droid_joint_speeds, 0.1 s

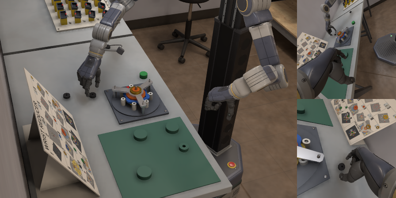R joints 38 52 -80 75 42 -53 15, 592 -130 37, 0 0 -100, 92 39 0, 36, tips 15 12 124, 15 81 126, 6 44 74, -10 40 66, -22 39 60. L joints 76 40 -48 92 74 -114 -77, 375 356 133, 0 0 -100, -26 97 0, 50, tips 15 -2 125, 15 -90 125, 6 -44 74, -10 -41 66, -21 -39 60. Torso joints 661. Base. Camera 1349 1070 1125, -52 -58 -63, -77 64 4

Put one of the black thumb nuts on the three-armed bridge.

[-0.02, -0.12, -0.03, -0.13, -0.08, 0.15, -0.04, 0.70, 0.000, 0.010, 0.000, 0.000, -0.018, 0.000, 0.000, 0.000, 0.000, 0.000, 0.000, 0.000, 0.000, 0.000, 0.000, 0.00, 0.00, 0.00, 0.00, 0.00, 0.00, 0.00, 0.48, 0.000, 0.000, 0.000, 0.000, 0.000, 0.000, 0.000, 0.000, 0.000, 0.000, 0.000, 0.000, 0.000, 0.000, 0.000, 0.000, 0.000, 0.000, 0.00]
